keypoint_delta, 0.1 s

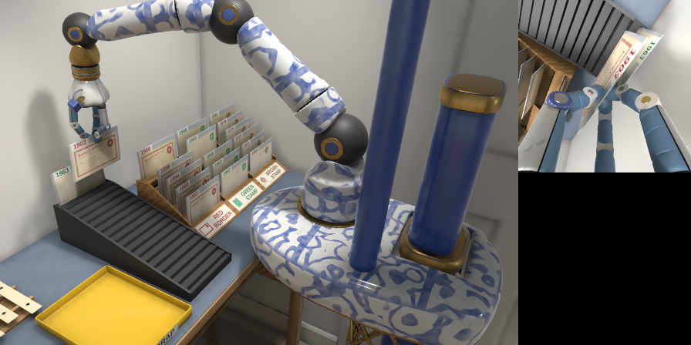R -388 435 971, -5 100 3, -87 -6 49, 0, tips 0 -9 146, 6 5 146, -6 4 146. Base. Camera 704, 2 47 88, 100 -3 0

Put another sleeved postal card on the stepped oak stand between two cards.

R535465513501499502509500497t500509496i492494495m509494494 B500500500
